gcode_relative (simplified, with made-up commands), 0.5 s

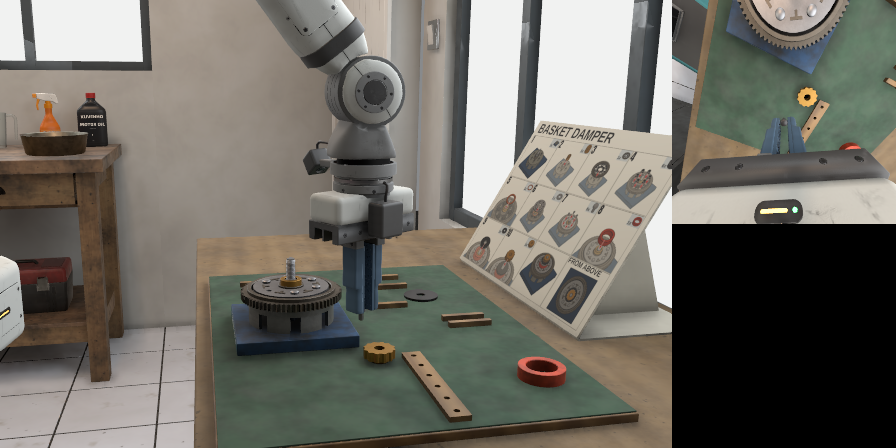R 565 116 922, 0 0 -100, 77 64 0, 10. Base. Camera 522 -593 1155, 2 98 -21, 100 -2 0

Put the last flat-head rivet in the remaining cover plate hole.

G91 G1 X-79.2 Y83.1 Z10.7 A0.0 B0.0 C0.0 S0.0
